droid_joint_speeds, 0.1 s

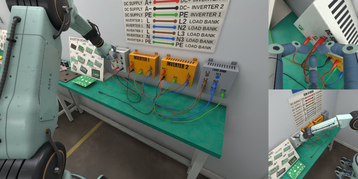R joints -35 27 79 -39 40 126, 595 311 200, 58 0 -81, 30 -93 22, 16, tips 0 -16 133, 14 8 132, -13 8 132. Torso joints 189. Camera -2 -275 519, 66 48 -58, 55 -84 -6

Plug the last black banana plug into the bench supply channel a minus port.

[-0.04, -0.26, 0.21, 0.28, -0.01, -0.53, 0.88, 0.000, 0.000, 0.000, 0.000, 0.000, 0.000, 0.000, 0.000, 0.000, 0.000]
